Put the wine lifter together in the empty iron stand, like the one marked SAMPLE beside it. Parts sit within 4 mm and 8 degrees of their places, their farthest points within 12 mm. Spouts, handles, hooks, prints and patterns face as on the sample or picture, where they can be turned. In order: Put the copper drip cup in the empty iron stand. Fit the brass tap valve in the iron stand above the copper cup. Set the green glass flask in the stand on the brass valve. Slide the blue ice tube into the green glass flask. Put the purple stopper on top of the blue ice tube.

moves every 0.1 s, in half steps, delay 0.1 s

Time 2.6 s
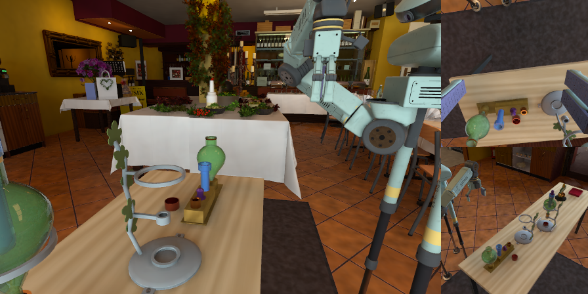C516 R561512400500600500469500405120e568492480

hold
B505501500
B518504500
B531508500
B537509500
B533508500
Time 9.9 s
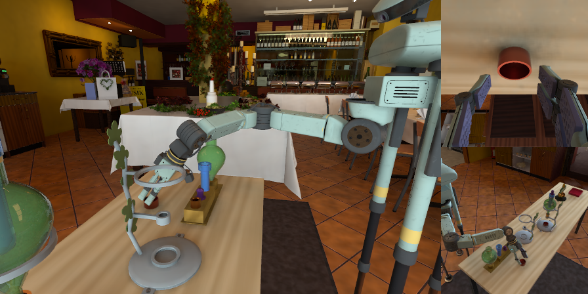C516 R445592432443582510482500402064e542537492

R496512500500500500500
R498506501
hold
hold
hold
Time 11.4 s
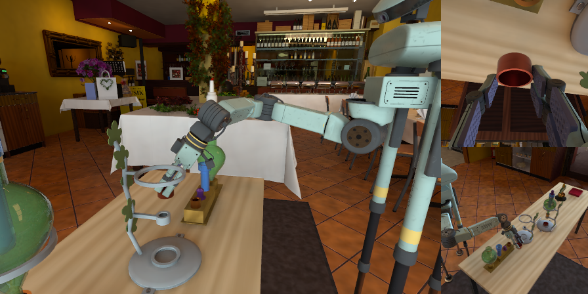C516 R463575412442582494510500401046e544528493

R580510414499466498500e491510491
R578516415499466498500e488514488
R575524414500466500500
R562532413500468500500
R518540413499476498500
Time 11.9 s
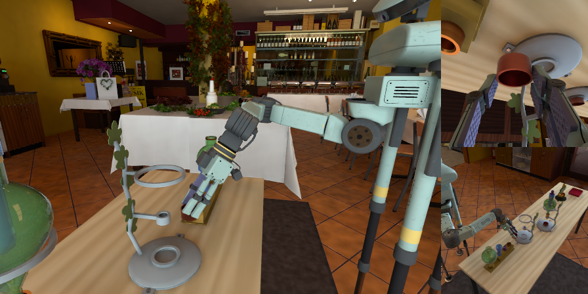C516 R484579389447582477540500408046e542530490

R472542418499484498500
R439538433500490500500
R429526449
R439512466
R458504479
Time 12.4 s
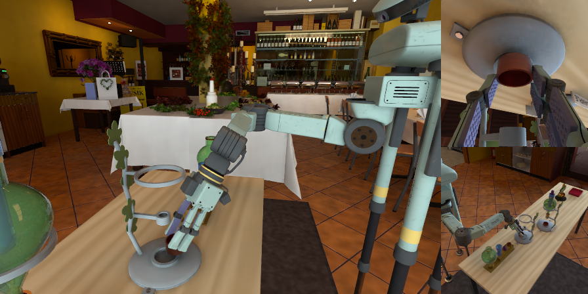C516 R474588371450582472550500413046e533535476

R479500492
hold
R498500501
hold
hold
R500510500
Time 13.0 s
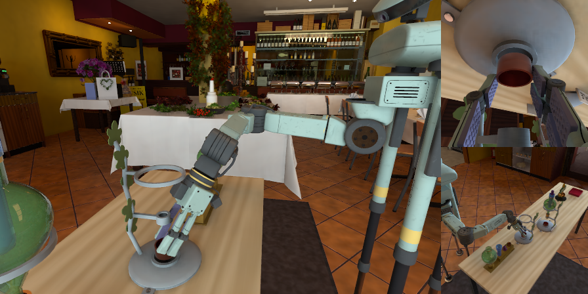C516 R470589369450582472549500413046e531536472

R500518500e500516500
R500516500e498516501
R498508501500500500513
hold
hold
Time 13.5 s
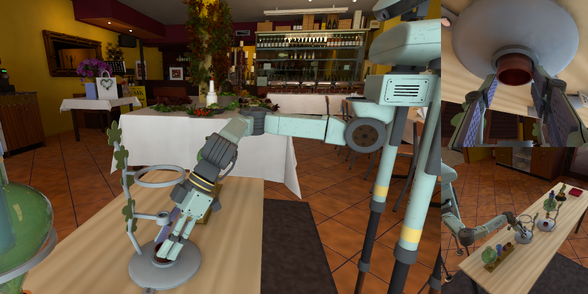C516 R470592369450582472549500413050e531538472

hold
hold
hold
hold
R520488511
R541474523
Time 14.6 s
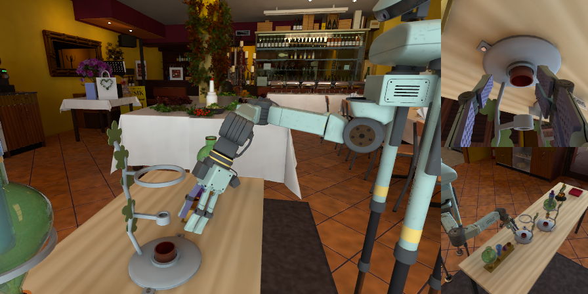C516 R482581383456586475549500413059e537531483

R482484587521500464500
R488488582521500464500
R499494577519502465486
R508500567518502468500
R513504560517500470500
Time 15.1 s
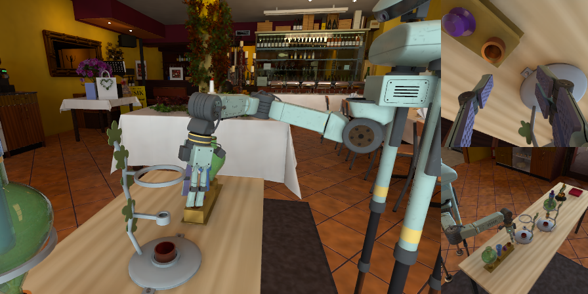C516 R480578405485599492549500413057e539525485

R512502543514500476500
R508502527509500485500
R503500512
R502500504501500497500
hold
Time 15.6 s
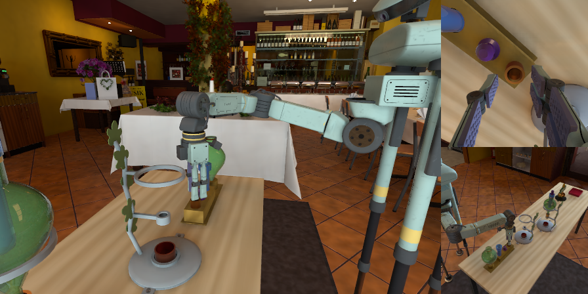C516 R482578413500600500549500413045e539524484

hold
R500518500
R500536500
R500540500
R500530500501500502481
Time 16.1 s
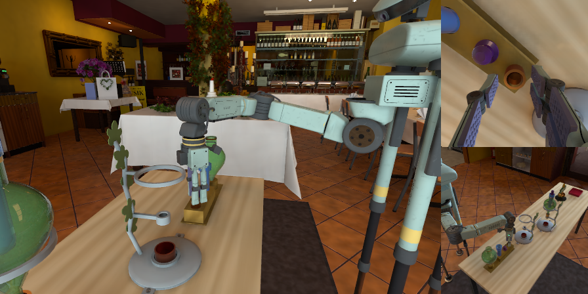C516 R483583413500600500549499413045e538526484

R500518500
hold
hold
R500500500
hold
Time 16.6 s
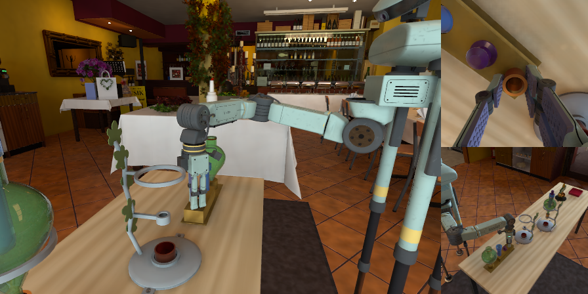C516 R483586413499600500549500413030e538528484

hold
R500500500500500500495
hold
hold
R500478500
R500450500
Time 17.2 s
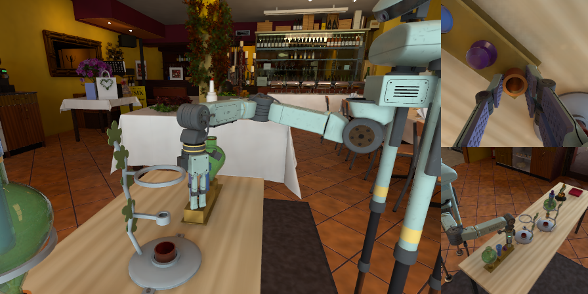C516 R483586413500600500549500413029e538528484

R499418498
R498400495
R496392480
R492394468
R488402457
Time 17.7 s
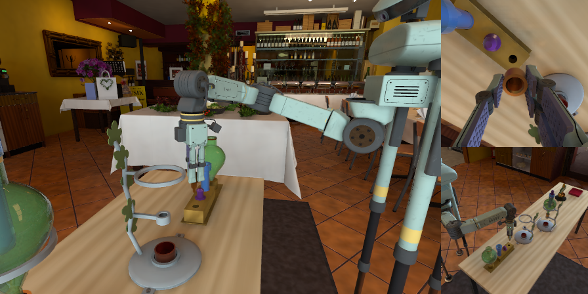C516 R482563410500600500549500413029e539518481

R484402450
R484404444
R483406442
R480412436
R477422429
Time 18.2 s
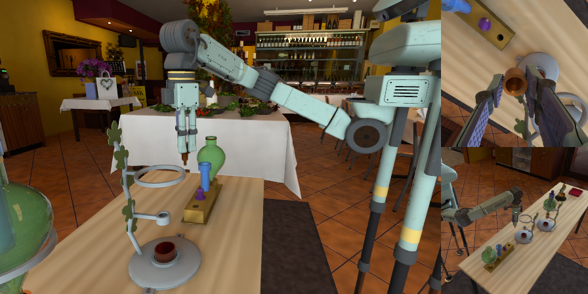C516 R477537397500600500549500413029e535506463

R476444417
R472470407
R471508406
R474544417
R482580449
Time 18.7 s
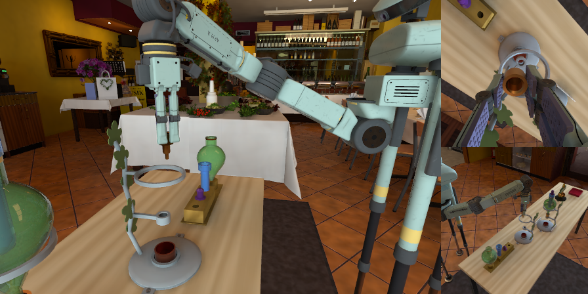C516 R471529374500600500549500413029e534502431

R491602480500500500500
R497600499
R499584503
R500558500
R500540500
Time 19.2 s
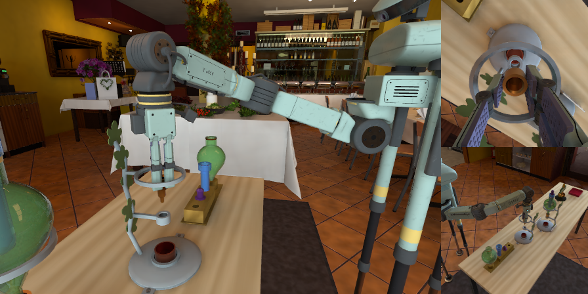C516 R469552369500600500549500413029e529512433

R500522500
hold
hold
hold
R501512502
R501526502
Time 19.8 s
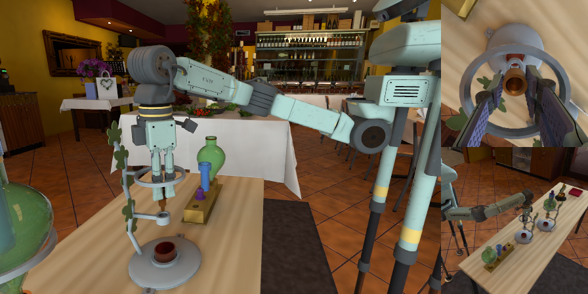C516 R469556369500600500549500413029e528515434

R500536500
R500538500
R500532500
R500524500
R500514500
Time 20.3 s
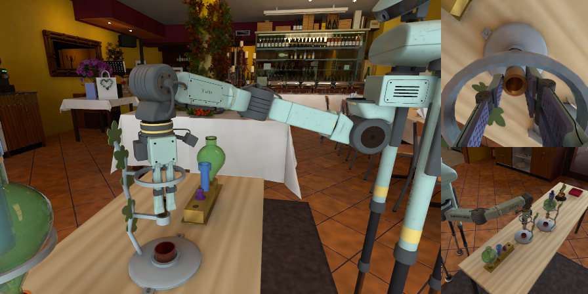C516 R469564369500600500549500413029e527519437

R500508500500500500510
R500502500500500500505
hold
R500500500
hold
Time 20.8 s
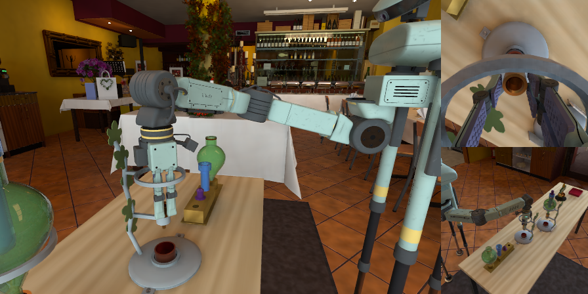C516 R469566369500600500549500413034e527520437

hold
R501480502
R501458502
R500436500
R498424501
R500408500
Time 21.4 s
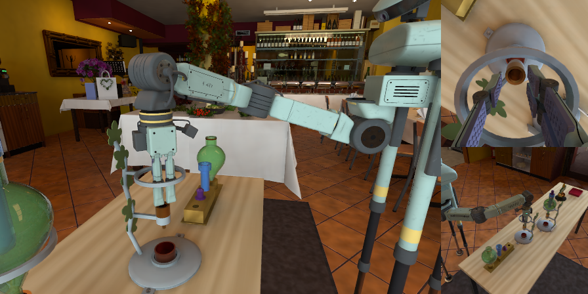C516 R469556370500600500549500413034e528516436

R502400504
R506402524499502503500
R511416550498502505500
R518448580497502508500
R524478597495504509500
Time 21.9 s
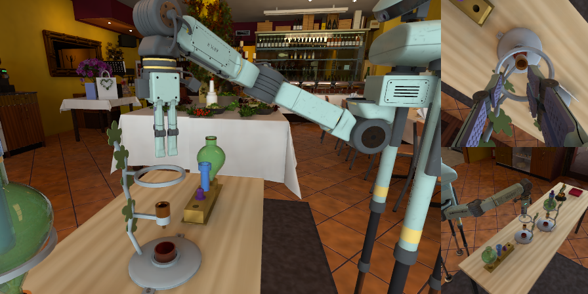C516 R471533377497600499548500413034e532505435

R527498609496504511500
R528506606494504511521
R526514607493506514500
R525518605493506514500
R526520607493506514500
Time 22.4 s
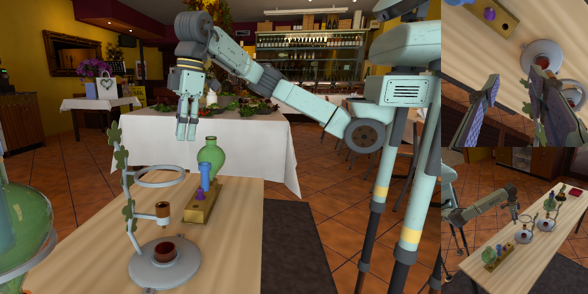C516 R478533404485599494544502410045e539503470

R526518602491506515500
R526520607491506515500
R525518605493506514500
R526518607493506514500
R528518606494506516500e590538585
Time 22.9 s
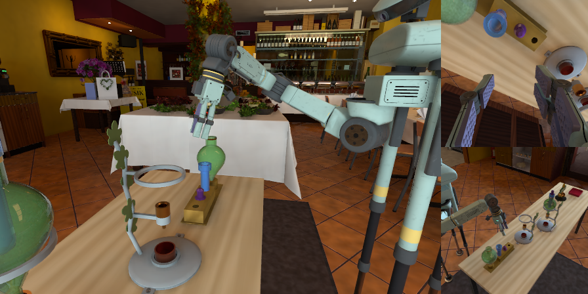C516 R485538432470595489539501408055e557510500

R528518606492506517500
R524518603493506514500
R523516595493504514500
R520516585494504511500
R515510563495504509500
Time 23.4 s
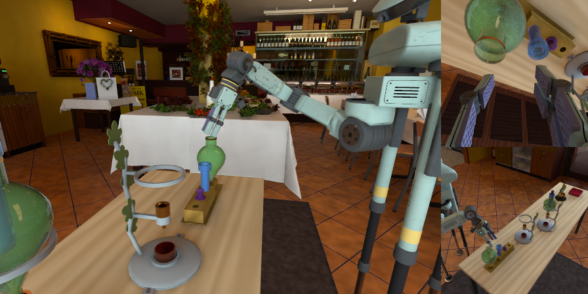C516 R491543459456588484535500406055e581523520

R509506540498502505500
R504504518
hold
hold
R502520499
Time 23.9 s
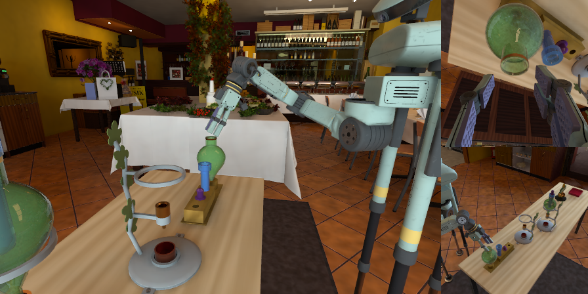C516 R493544466453587483533500406055e589529524

R502538499
R501544502
R500536500500500500476
R500522500
R500508500
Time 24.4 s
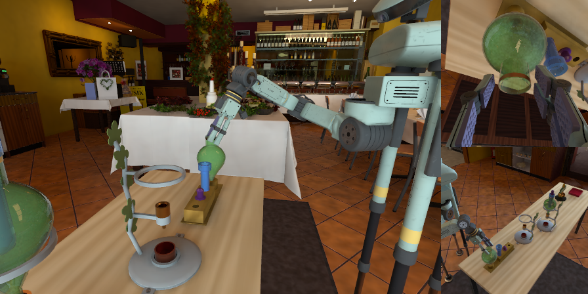C516 R493552466453587483533500406052e591533525

hold
hold
R500476500
R500450500
R499416498
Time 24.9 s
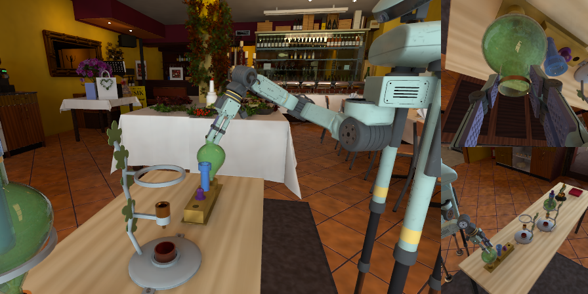C516 R493550467453587483533500406040e591533525

R498398496
R498390486
R494392472
R489406450
R482420431
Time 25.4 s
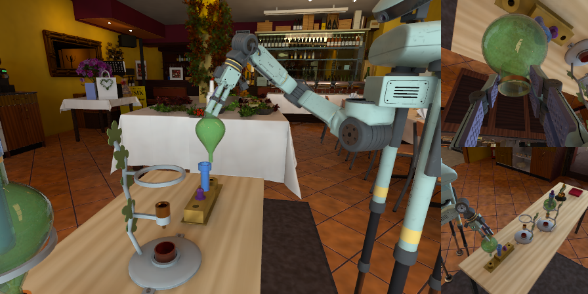C516 R492523462453587483533500406040e585517520

R478434411
R476450403e428468447
R477458399e424476442
R475460395e429470435
R475458395e428474427
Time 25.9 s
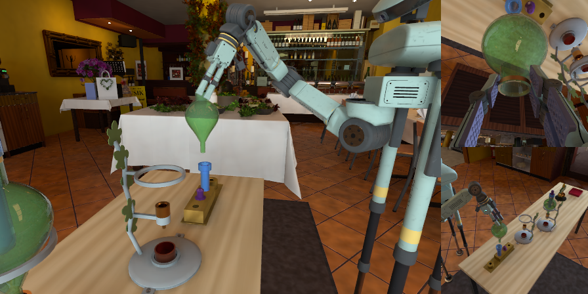C516 R487508438453587484533500406040e569504506

R476460397e433476423
R474462398e444472418
R477460399e443480412
R478462396e446482408
R474466393e459474402
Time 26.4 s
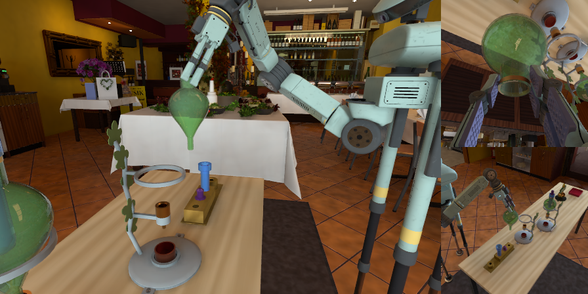C516 R480498410454587483533500406040e552497484

R475472395e462482401
R476478392e462494394
R473490391e469494396
R474502393e480494402
R479532409
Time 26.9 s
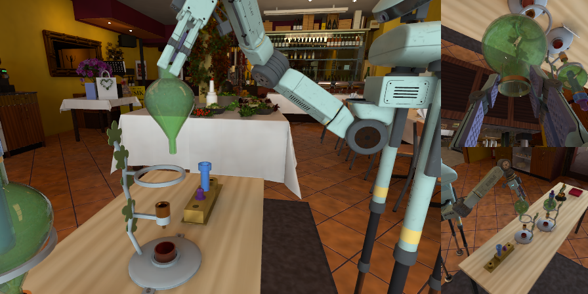C516 R473493382454587484533500406040e541493456

R482564431
R488586464
R494590487
R499570503
R502546504
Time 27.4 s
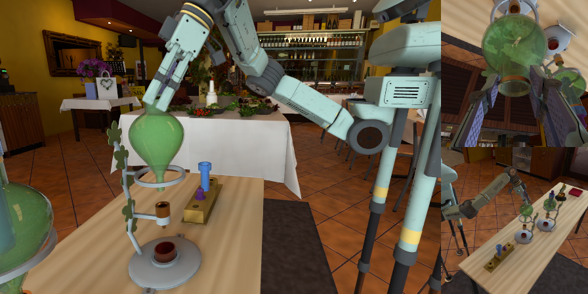C516 R470511369453586484533500406040e536499449

R503520501
hold
hold
hold
R500500500
R500506500
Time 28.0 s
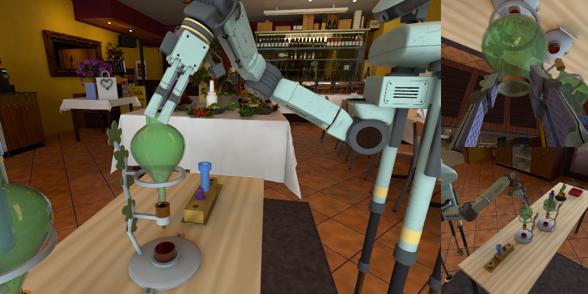C516 R470515369453587483533500406040e535502452

R500516500
R500526500
R500530500
R500528500
R497526499
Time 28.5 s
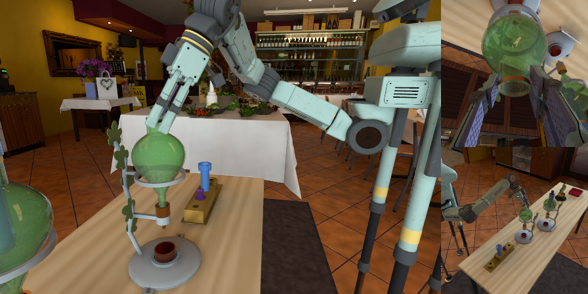C516 R470520369453587484533500406040e534504454

R497526499
R495524498
R495526498
hold
hold
R497514499
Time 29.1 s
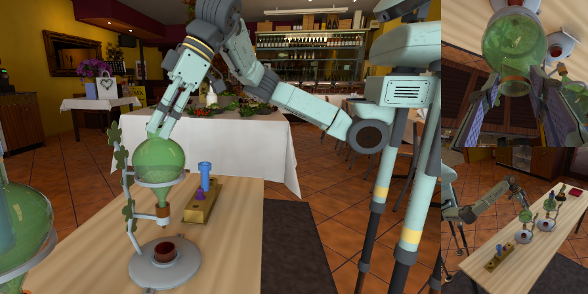C516 R470522369452586483533500406040e533506455

R500504500
R500500500
R500500500499500498512
hold
hold
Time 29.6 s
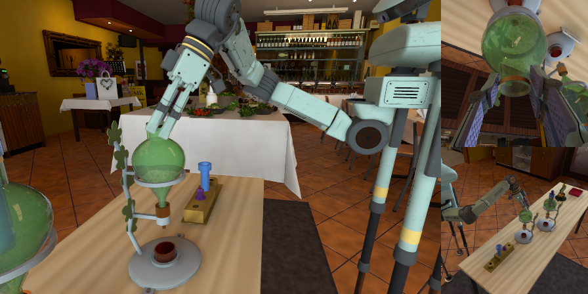C516 R470522369452586483533500406043e534506455

hold
hold
hold
R501476502e500494489
R501450506
R509440531
